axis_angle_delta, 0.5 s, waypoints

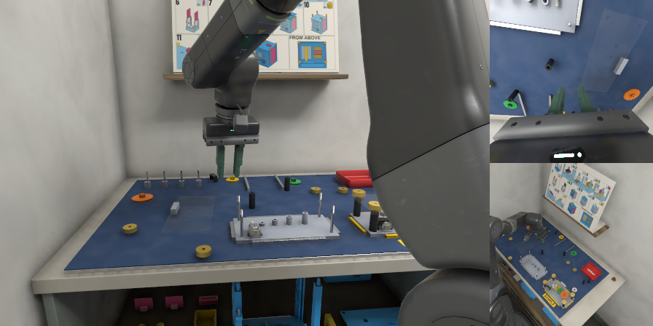R 455 345 887, 19 13 -97, -54 84 1, 26. Base. Camera -165 143 1074, 94 25 -25, 26 -97 0

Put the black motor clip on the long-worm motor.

position: 14.1 8.8 -2.7; rotation: 0.48 -0.59 0.65 19.4
base: 0.0 0.0 0.0
